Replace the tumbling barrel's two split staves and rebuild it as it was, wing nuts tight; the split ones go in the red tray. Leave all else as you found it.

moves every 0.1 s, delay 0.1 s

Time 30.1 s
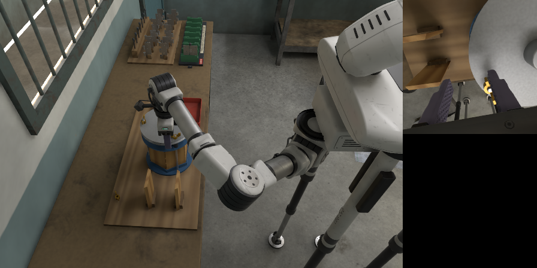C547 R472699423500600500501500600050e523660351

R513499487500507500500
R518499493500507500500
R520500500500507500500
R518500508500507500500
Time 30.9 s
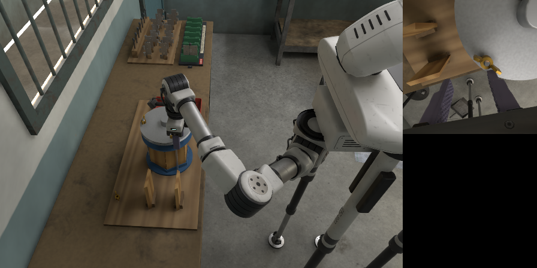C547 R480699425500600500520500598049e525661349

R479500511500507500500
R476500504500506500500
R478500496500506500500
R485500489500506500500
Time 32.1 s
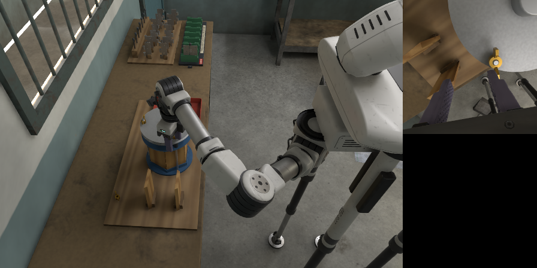C547 R478699421499600500546500589049e527660348

R501500520500506499500
R503500520500504499500
R505500516
R502501511
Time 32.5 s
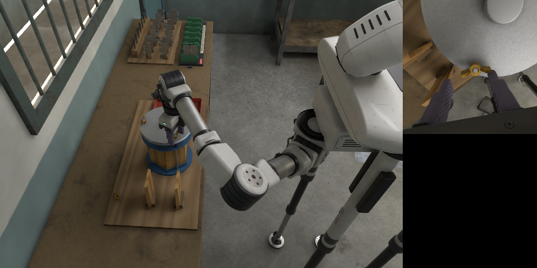C547 R479699429500600500551500586050e523659352

R497502508
R494503505
R494503503
R496502502
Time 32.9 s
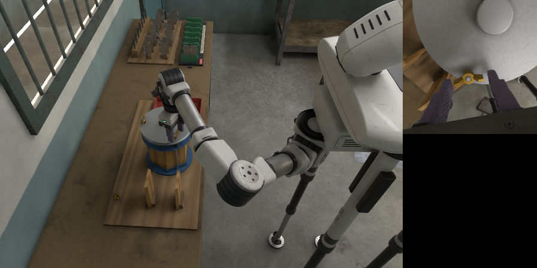C547 R478700431500600500551500586050e521659354

hold
hold
R500500500500500501460
R500500500500500501460
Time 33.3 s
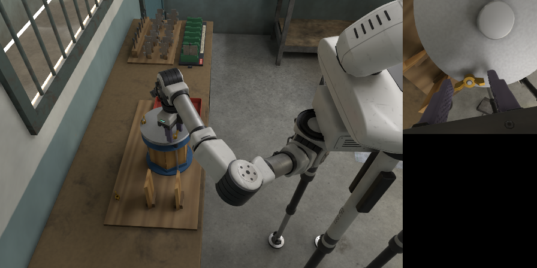C547 R477700431500600500551500586050e521659354

R501500500500500500460
hold
R500500500500500500460
R500500501500500500490
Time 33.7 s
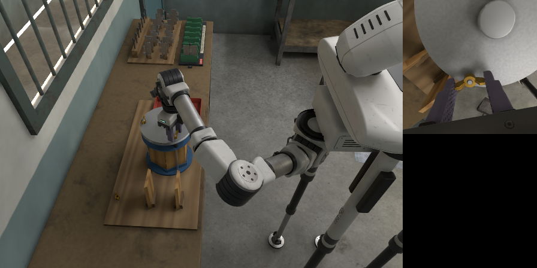C547 R477700431500600500551500586039e521659354

R500500501500497500490
R500500501501477500490
R500499501501456500500
R500499501500444500500e507484501
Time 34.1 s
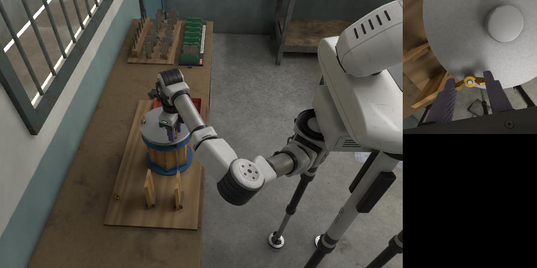C547 R477700431500600500522500598039e523656354

R500499501500446500500e502496500
R500500501500465500500
hold
hold
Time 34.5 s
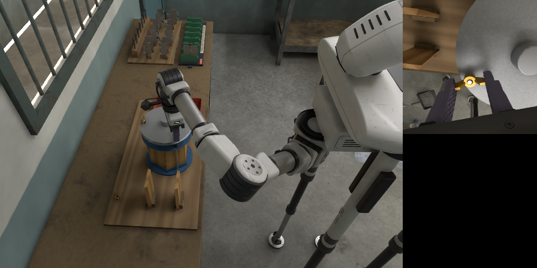C547 R477700431500600499471501596039e523654355

R500500501501500500500
hold
hold
R500490501
